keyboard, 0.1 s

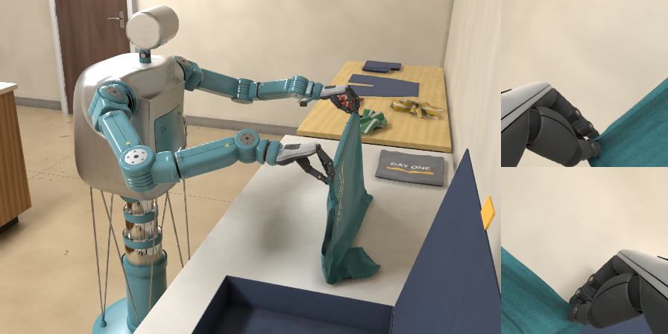R 207 548 1254, 68 70 -20, 67 -71 -20, 0, tips 16 36 126, 22 50 126, 8 50 127. L 384 549 1859, 69 70 -20, -67 72 20, 0, tips 15 -35 125, 22 -48 125, 2 -48 125. Base. Camera 890, 1 39 92, 100 -1 0

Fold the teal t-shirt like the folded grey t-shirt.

R> a8 f9 w2 j1 L> a9 f9 w3 j1
